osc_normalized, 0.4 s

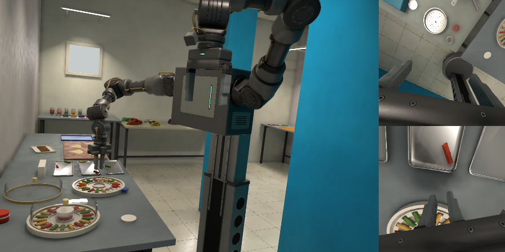R 348 -468 60, 0 0 -100, -100 -9 0, 20. L 488 403 486, 0 0 -100, 0 -100 0, 110. Base. Camera 1010 930 509, -67 -73 -13, -75 66 9

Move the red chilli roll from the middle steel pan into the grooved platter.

[-0.128, -0.367, -0.074, -0.007, -0.001, 0.163, 0.64, 0.000, 0.000, 0.000, 0.000, 0.000, 0.000, -1.00, 0.000, 0.000, 0.000]
